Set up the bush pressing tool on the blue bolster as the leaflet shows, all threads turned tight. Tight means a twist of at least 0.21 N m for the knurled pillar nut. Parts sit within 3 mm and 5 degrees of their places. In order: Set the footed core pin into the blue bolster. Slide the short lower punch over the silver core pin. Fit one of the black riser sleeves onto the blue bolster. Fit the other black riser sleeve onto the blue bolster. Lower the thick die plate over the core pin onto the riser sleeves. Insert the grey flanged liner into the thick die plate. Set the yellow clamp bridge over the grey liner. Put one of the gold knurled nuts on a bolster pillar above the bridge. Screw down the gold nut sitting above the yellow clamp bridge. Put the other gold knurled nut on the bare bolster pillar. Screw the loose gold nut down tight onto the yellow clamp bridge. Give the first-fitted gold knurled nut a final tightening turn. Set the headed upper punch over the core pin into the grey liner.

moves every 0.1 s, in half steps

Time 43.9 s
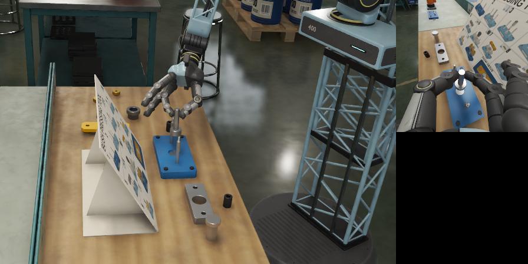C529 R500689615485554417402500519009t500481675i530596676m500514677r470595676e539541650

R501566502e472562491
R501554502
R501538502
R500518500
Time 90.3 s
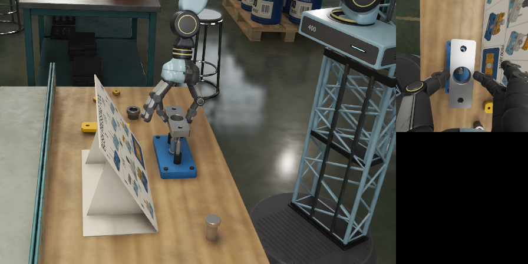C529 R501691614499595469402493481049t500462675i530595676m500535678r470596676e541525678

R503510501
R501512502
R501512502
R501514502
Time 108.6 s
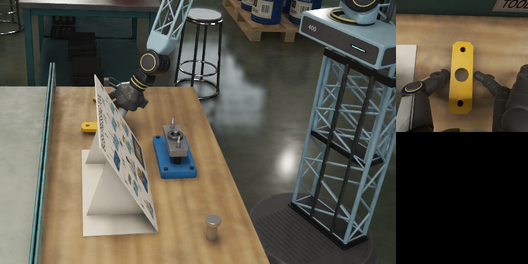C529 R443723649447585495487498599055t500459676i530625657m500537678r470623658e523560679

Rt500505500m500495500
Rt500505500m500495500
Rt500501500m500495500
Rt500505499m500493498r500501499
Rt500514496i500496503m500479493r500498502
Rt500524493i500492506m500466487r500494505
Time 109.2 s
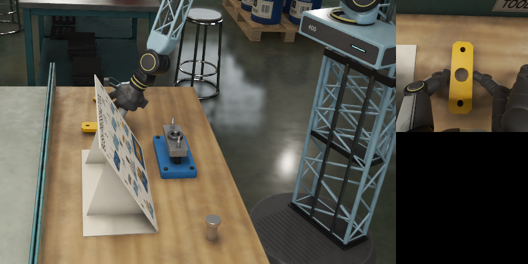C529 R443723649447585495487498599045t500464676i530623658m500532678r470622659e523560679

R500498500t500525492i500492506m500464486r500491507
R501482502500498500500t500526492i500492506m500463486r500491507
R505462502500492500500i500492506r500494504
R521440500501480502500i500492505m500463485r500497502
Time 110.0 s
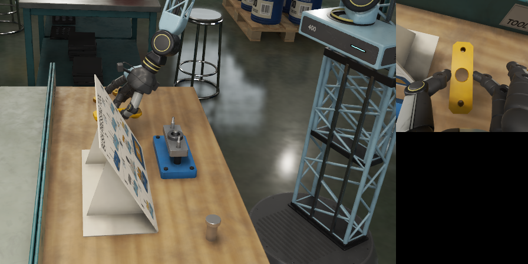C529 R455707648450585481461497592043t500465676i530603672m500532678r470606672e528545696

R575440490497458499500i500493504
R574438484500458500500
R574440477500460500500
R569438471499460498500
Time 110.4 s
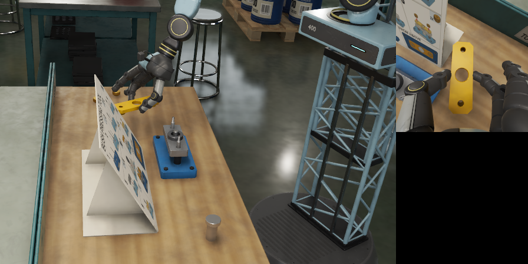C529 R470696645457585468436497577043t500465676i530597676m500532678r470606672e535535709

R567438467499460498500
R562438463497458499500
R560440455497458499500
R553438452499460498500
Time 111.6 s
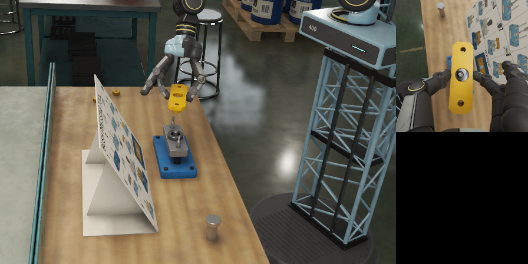C529 R501675615498585448400498500043t500465676i530597676m500532678r470606672e540530718

R499582498497466499500
R499560503498478501500
R500538500500488500500
R499518498
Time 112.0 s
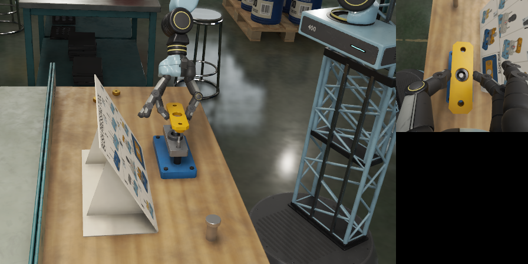C529 R501689614508585447402498482043t500465676i530597676m500532678r470606672e532545720

R501508502
R502500503
hold
hold
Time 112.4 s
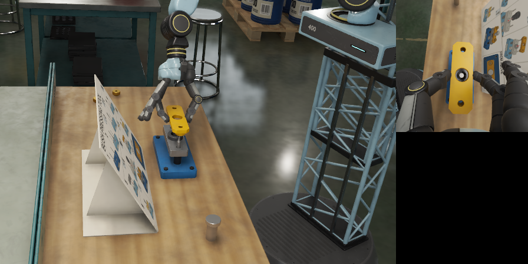C529 R501691614509585448402498481043t500465676i530597676m500532678r470606672e531546720

hold
hold
R498502501499500503500
R497508502
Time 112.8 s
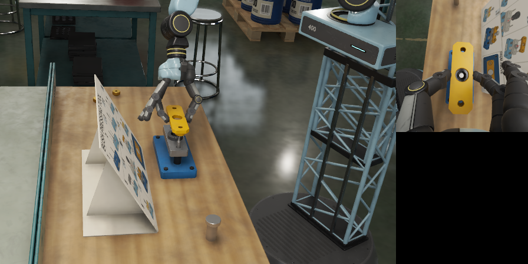C529 R501691614508585448402498481043t500465676i530597676m500532678r470606672e531547719

R499514503
R501516502
R501516502
R500516500
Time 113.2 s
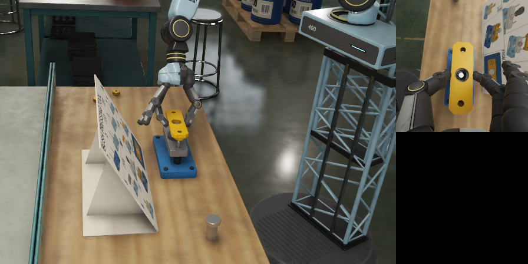C529 R501695614508585447402497481043t500465676i530597676m500532678r470606672e529550719

R500516500
R500516500
R500518500
R500520500
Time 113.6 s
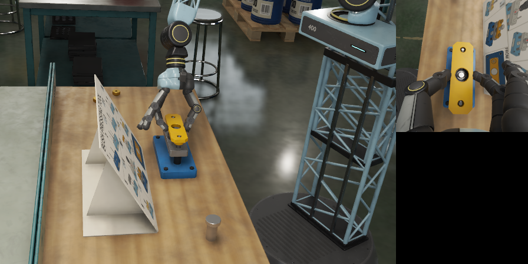C529 R501699614508585447402497481043t500465676i530597676m500532678r470606672e528553719

R500514500
R500506500
R498502501
R498500501
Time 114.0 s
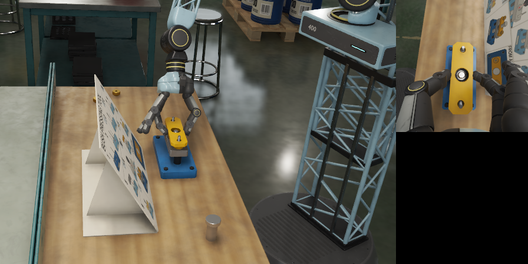C529 R501702614508585447402497481043t500465676i530597676m500532678r470606672e527555718

R500498500
hold
hold
R500500500t500513497m500480494r500501499
R500500500498500501500t500501500m500499500r500501500
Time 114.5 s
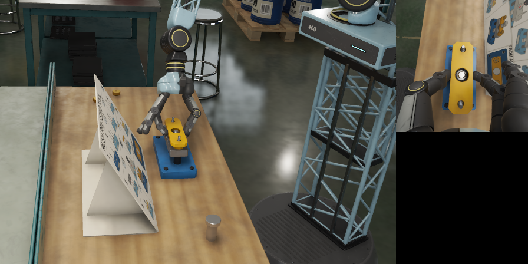C529 R501703614508585447402497481044t500465676i530597676m500532678r470605672e527555718

Rt500499500m500501500r500501500
hold
Rt500500499
R500498500t500500499m500501500
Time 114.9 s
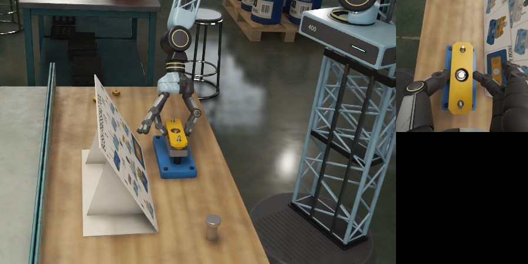C529 R500703614507584447402497481048t500463676i530597676m500534678r470605672e527556719

R500484500t500496500i500502499m500505500r500502499
R501466502t500492500i500515492m500509500r500508494
R501438502t500491500i500520487r500510493e521458513
R497420506t500495500i500518487m500504500r500515489
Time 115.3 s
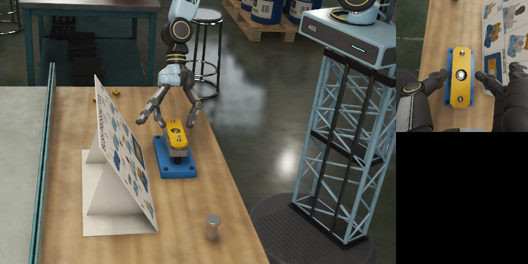C529 R500693614507584447402497481063t500455675i530612667m500541678r470613667e529551720

R482430533504500500500t500499500i500514489
R466458562507498501500i500510492r500507494
R453492584510498501500r500505496
R449518593512500500500r500505496
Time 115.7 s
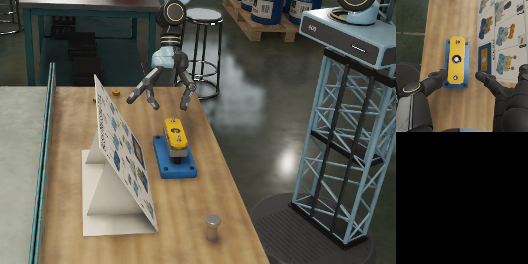C529 R493687628506587452402497481063t500455676i530623658m500542678r470621660e535542725

R447528594514500501500i500502499r500504496
R449532593517500502500
R449530593515500503500r500503497
R449530593515500503500r500503497e497514511
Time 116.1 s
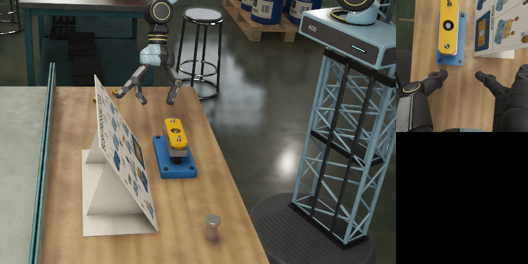C529 R482693648505592461402497480063t500455676i530623658m500542678r470621660e535544728

R448530595515500503500i500502498
R449530593515500503500
R450530592517500502500r500503497
R449530593517500502500
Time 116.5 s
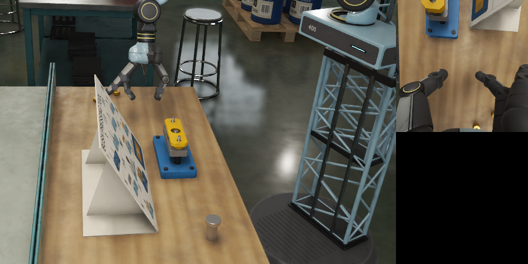C529 R471700667505596471402499480063t500455676i530623658m500542678r470620661e533548730

R449530593515500503500r500503497
R449530593515500503500r500503497
R450530592515500503500r500503497e490528506
R449530590515500503500r500506494e488534507
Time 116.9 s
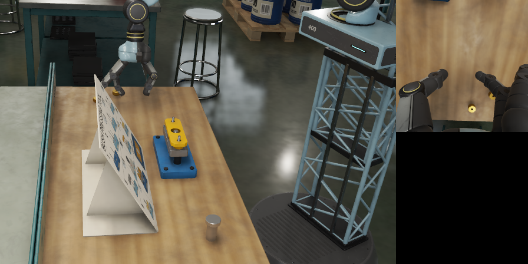C529 R461705685503598479402499480063t500455676i530623658m500542678r470618663e531553731

R449532593515500503500
R449528593515498503500r500507494
R449530593515498503500
R449528590516500505500r500504497
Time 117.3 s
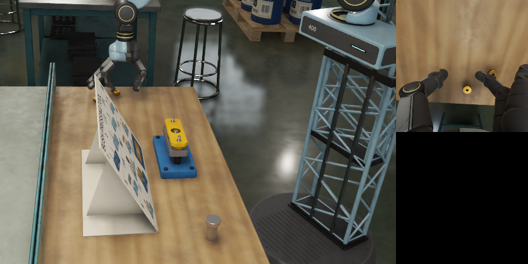C529 R449712707502600491402500479063t500455676i530623658m500542678r470623659e529562733

R454528583515500503500r500503497
R461524570513500502500e489540501
R473516550508500502500
R484508529506500503500
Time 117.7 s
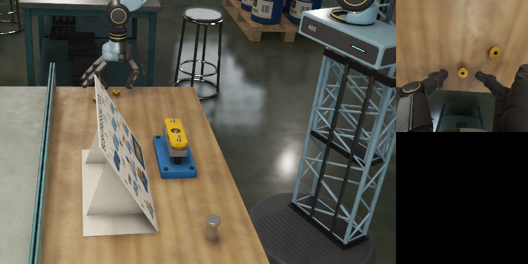C529 R441717720501600498402500479063t500455676i530623658m500542678r470625657e526570733

R492502511
R497502504
hold
hold
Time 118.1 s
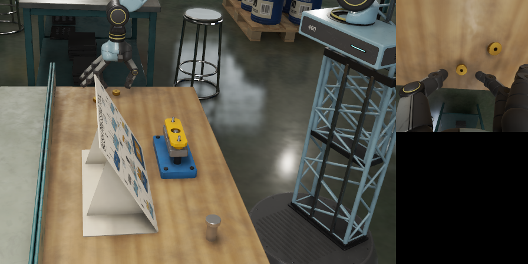C529 R441717721500600499402500479063t500455676i530623658m500542678r470625657e526571733

hold
hold
hold
R500514500502502499500t500502500i500502498m500498500
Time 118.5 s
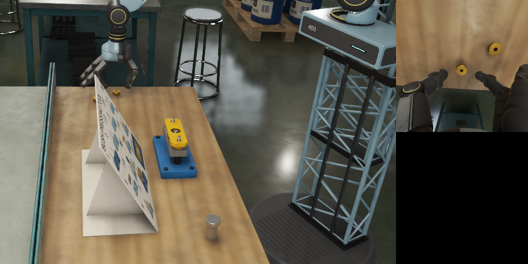C529 R441717721500600499402500479063t500455676i530623658m500542678r470625657e526571733

R500526500t500505500m500495500
R501530497
R499522498t500505500i500502498m500495500
R500514500t500505500m500495500
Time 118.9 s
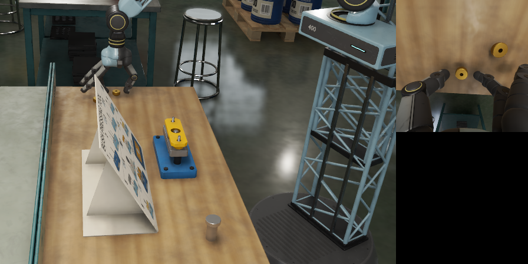C529 R441723721500600500402500480053t500460676i530622659m500536678r470625657e525575731

R500508500t500505500
Rt500503500i500502498m500495499r500499501
Rt500510498i500499500m500485496r500494505
Rt500516496i500496504m500476493r500493506
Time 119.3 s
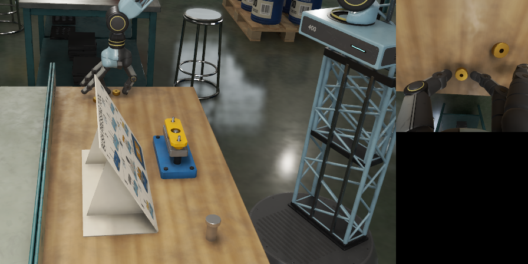C529 R441723721500600500402500480035t500467675i530619662m500525676r470622659e525576731

Rt500500501i500505496m500504501r500501499
Rt500494502i500505496m500513504
Rt500492502i500506495m500516504
Rt500496501m500506501
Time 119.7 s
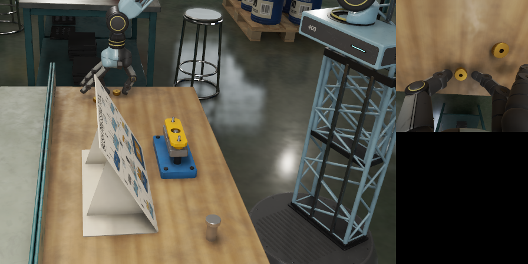C529 R441723721500600500402500480044t500466676i530623658m500532678r470624658e525576731

Rt500502500m500498500r500501499
Rt500505500m500494500
Rt500506500
Rt500506500m500495500
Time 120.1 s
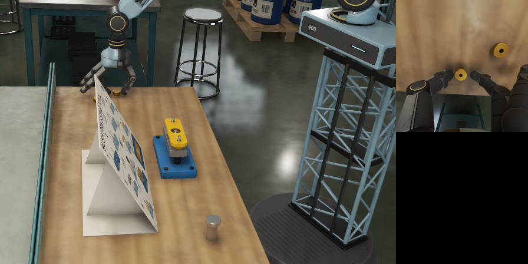C529 R441723721500600500402500480037t500469676i530625657m500529678r470624657e525575731

Rt500505500m500494500
Rt500505500m500494500
Rt500506500m500494500
Rt500506500m500494500
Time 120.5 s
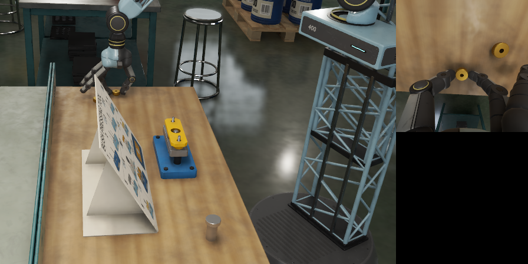C529 R441723721500600500402500480026t500474676i530625657m500524679r470624657e525575731

Rt500502499m500496499
Rt500507497i500498502m500488495r500496504
Rt500511495i500494506m500481492r500493506
Rt500514495i500492507m500479492r500493506
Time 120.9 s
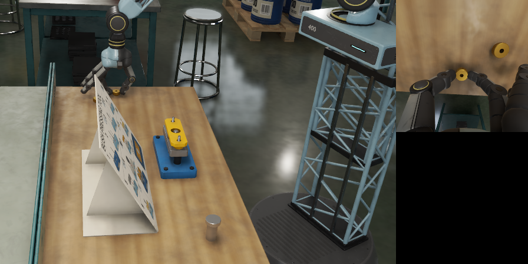C529 R441724721500600500402500480024t500475676i530621661m500522678r470620661e525576731

R500498500i500492506r500492506
R502482499i500492506r500492506
R503462494i500492506r500492506
R516450471500492500500i500492505r500492505
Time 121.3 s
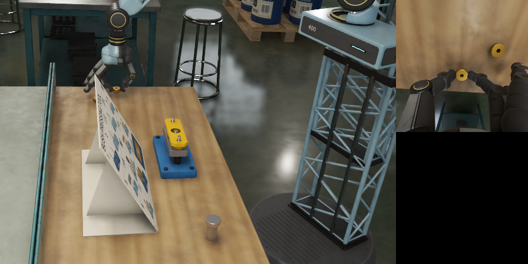C529 R441719721500600500402500479023t500475675i530611668m500522678r470611668e525572731

R532450443500482500500i500492505r500492505
R547456421500476500500i500495503r500492505e512432477
R553462411500474500500i500494503r500492504e512436473
R559468408500472500500e512440468
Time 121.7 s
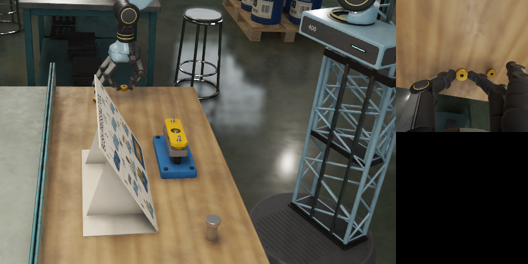C529 R451710704499600500407499462023t500475675i530603673m500522678r470601674e528559727

R558470406501470497500
R557468404501470497500i500495502r500495502
R556468407499472498500
R556468407499472498500i500495502
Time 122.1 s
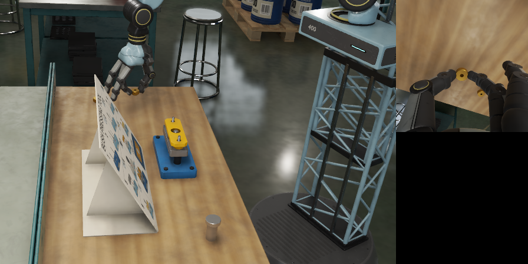C529 R463704685500600500417500444023t500475675i530597675m500522678r470595676e530547717

R556468407499472498500e513458461
R555468405500470500500e513462461
R556468407500470500500
R557468409499472498500
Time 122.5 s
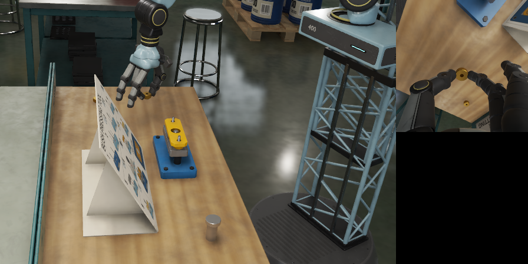C529 R475697665499600500431500427023t500475675i530595676m500522678r470595676e533538708

R558470406499472498500
R556470407499472498500
R556468407499470498500e513472458
R556468407500472500500e513474458
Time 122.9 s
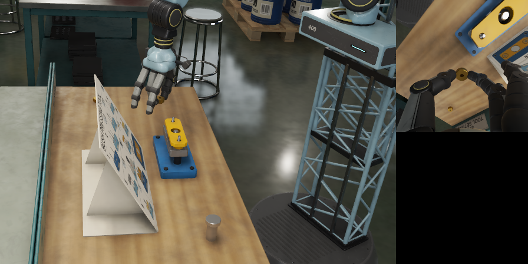C529 R487691646500600500448500414023t500475675i530595676m500522678r470595676e536531698

R557470409500472500500
R553478411500474500500
R548488423501478497500
R530508451501486497500
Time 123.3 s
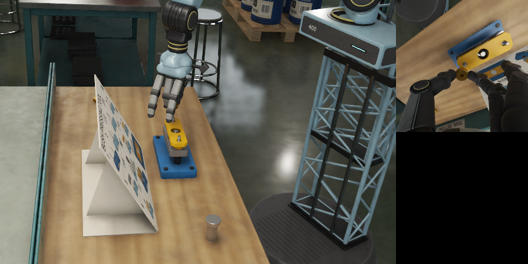C529 R498687629500600501464501407023t500475675i530595676m500522678r470595676e539527688

R511522482
R500522500
R499514503
R500504500498500501500
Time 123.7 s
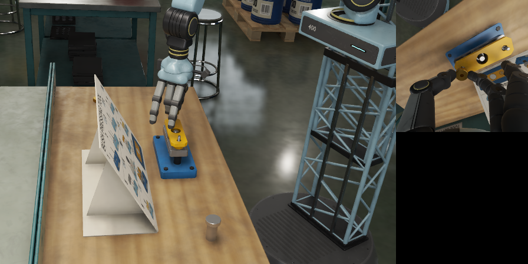C529 R499691628500600501465501406023t500475675i530595676m500522678r470595676e537530685

hold
hold
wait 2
R500502500
R497506499499500498500
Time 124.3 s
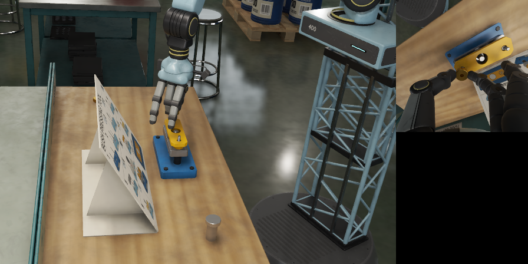C529 R498692628500600500465500406023t500475675i530595676m500522678r470595676e537530685

R496510497
R497510499
R500510500
R500510500
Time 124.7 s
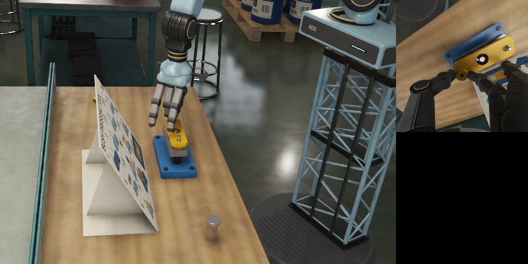C529 R498694628501600500465500406023t500475675i530595676m500522678r470595676e536532686

R500512500
R500510500501500502500e496508497
R502508499e498506497
R500506500
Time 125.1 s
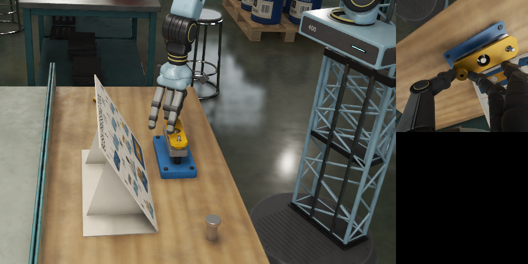C529 R498696628500600500465500406023t500475675i530595676m500522678r470595676e535533685

R500504500
hold
hold
R500502500500520500500
R500502500500544500500
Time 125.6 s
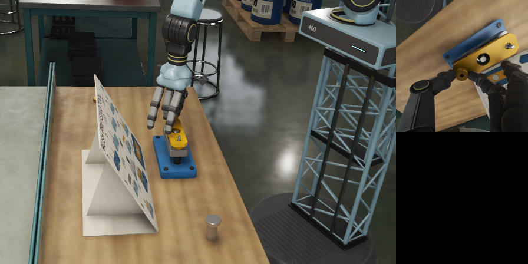C529 R498696628500600500460500408023t500475675i530595676m500522678r470595676e535533684

R502502499500572500500
R502504499500594500500
R502504499502606499500
R502502499502610499500e516488447
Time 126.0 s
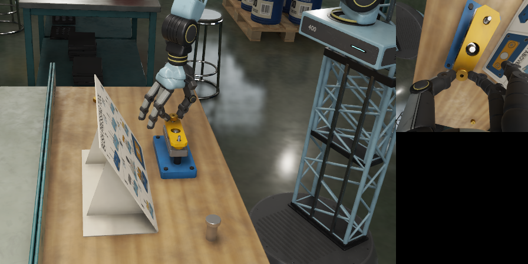C529 R498696628500600500410500457023t500475675i530595676m500522678r470595676e539529674

R502504499500610500500
R500504500500610500500
R502502499500610500500
R502504499500610500500
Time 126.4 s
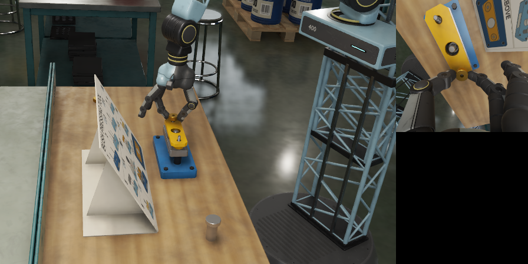C529 R498696628500600500406500534023t500475675i530595676m500522678r470595676e543527664

R502504499500610500500
R501504497500610500500
R501504497500610500500e518500451
R499504498500610500500
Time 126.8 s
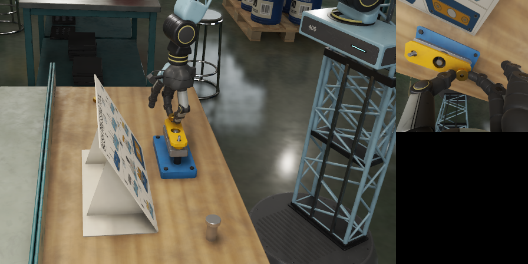C529 R498696628500600500449500586023t500476675i530595676m500522678r470595676e548526653

R499504498500610500500
R499504498502610499500
R500504500502610499500
R500504500500608500500e520508454
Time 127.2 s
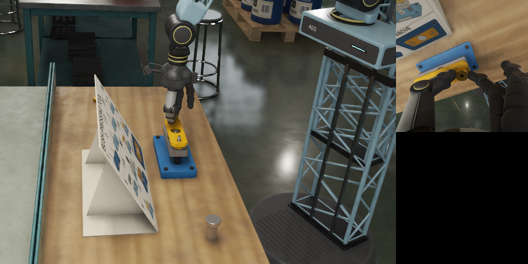C529 R498696628500600500535500594023t500475675i530595676m500522678r470595676e552526642

R500504500500594500500
R500504500500574500500
R500504500500542500500
hold
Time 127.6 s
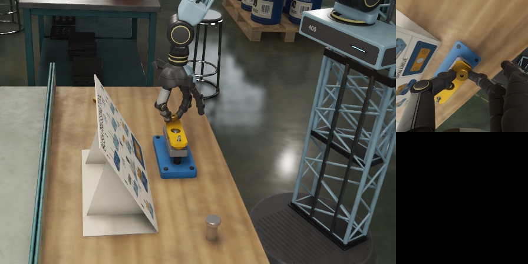C529 R498696628500600500571500571023t500475675i530595676m500522678r470595676e556527636

hold
Rt500510497m500484495
R500502500t500503499m500495498
R500500500500494500500t500499500m500500501
R500500500500484500500m500501500
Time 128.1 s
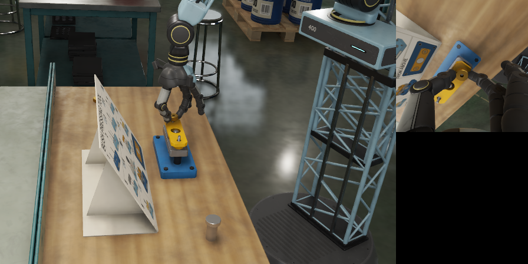C529 R498696628500600500571500570025t500475676i530595676m500523678r470595676e556527636

R500500500500462500500t500499500
R500500500500440500500t500499500m500500499
R498500501500418500500t500497500m500502500
R498500501500406500500t500496500m500503500e476494548
